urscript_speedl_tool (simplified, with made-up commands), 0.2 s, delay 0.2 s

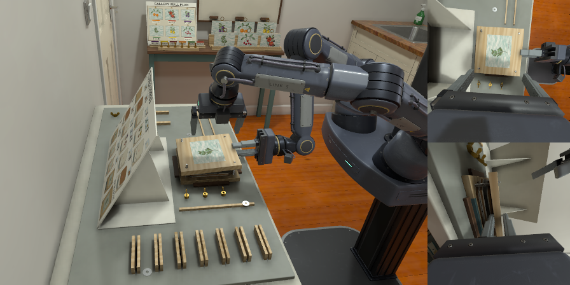R 109 586 898, -98 5 -18, -5 -100 -1, 19. L 36 460 799, -6 93 37, 98 0 17, 110. Base. Camera 656, 4 53 85, 100 -7 0

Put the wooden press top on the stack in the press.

right: speedl(in_tool([0.000, 0.000, 0.000, 0.00, 0.00, 0.00]), a=5)
right: rq_move(149)
left: speedl(in_tool([0.000, 0.000, 0.000, 0.00, 0.00, 0.00]), a=5)
left: rq_move(1)
set_base([0.000, 0.000, 0.00])
